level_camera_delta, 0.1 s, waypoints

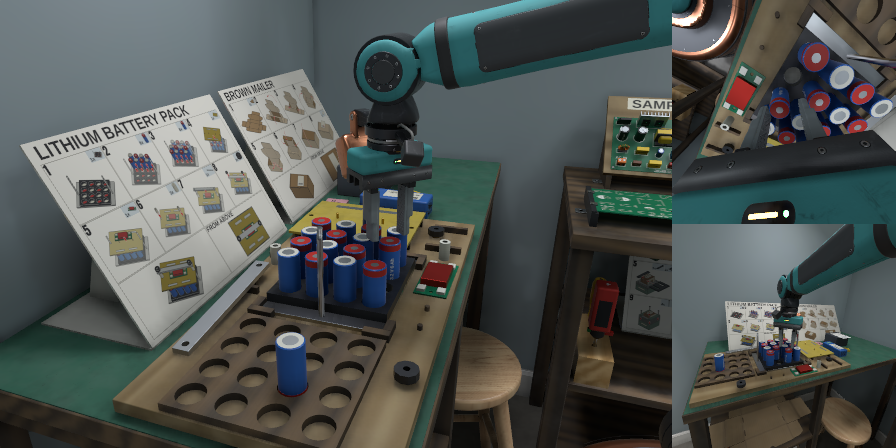R 72 297 702, 0 100 0, -90 0 -44, 40. Camera 1217, 0 38 92, 100 1 0

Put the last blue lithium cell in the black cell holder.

R458493421501500500500
